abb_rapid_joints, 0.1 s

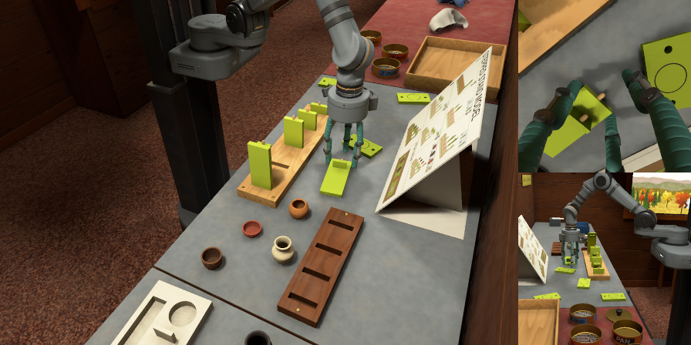R joints 5 18 45 97 -11 44 -42, 584 -169 19, 0 0 -100, -14 99 0, 65. Torso joints 725. Base. Camera 826 -985 684, -41 64 -65, 87 49 -7
MoveAbsJ [5.0,17.9,45.5,97.1,-11.3,43.5,-42.5], vmax, fine, tool0;
g_MoveTo 65.2;
Set_torso [724.6];
Set_base [0.0,0.0,0.0];

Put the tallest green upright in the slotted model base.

MoveAbsJ [3.9,16.8,40.2,99.3,-18.4,45.7,-44.0], vmax, fine, tool0;
g_MoveTo 58.8;
Set_base [-0.1,-0.3,0.0];
